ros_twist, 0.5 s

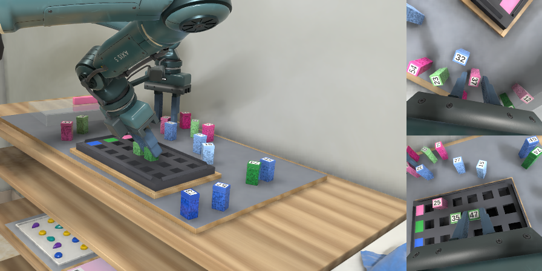R 435 22 59, 56 15 -81, 26 -97 0, 25. L 574 247 52, 0 0 -100, -60 80 0, 34. Base. Camera 83 -792 358, 48 83 -29, 87 -49 6

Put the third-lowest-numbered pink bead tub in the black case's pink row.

right_twist: {linear: {x: 0.000, y: 0.001, z: 0.007}, angular: {x: 0.00, y: 0.00, z: -0.01}}
right_gripper: {position: 0.034}
left_twist: {linear: {x: 0.001, y: 0.000, z: 0.001}, angular: {x: 0.00, y: 0.00, z: 0.00}}
left_gripper: {position: 0.013}
cmd_vel: {linear: {x: 0.000, y: 0.000}, angular: {z: 0.000}}
